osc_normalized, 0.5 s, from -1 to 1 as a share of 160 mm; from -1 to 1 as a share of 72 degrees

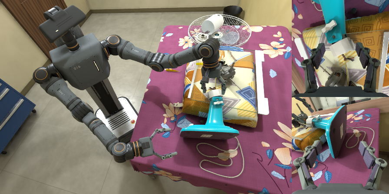R 725 169 145, 31 93 -18, 90 -35 -27, 90. L 643 486 181, 35 3 -94, -81 -50 -32, 75. Camera 911 27 828, -55 21 -81, 52 85 -13

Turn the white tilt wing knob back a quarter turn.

[0.000, -0.001, 0.000, 0.000, 0.000, 0.000, -0.70, 0.140, -0.133, 0.108, 0.216, 0.124, -0.359, 0.47]
